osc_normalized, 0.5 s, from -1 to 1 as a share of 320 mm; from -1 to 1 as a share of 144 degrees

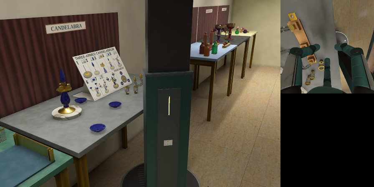R 382 -105 108, -10 -9 -99, -98 -15 12, 48, tips 0 -32 152, 28 16 152, -28 16 152. Base. Camera -1267 280 587, 93 -12 -35, -13 -99 -2

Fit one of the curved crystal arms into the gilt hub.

[0.000, -0.001, -0.001, 0.000, 0.000, 0.000, 0.35, 0.000, 0.000, 0.000, 0.000, 0.000, 0.000, 0.000, 0.000, 0.000, 0.214, 0.019, 0.072]
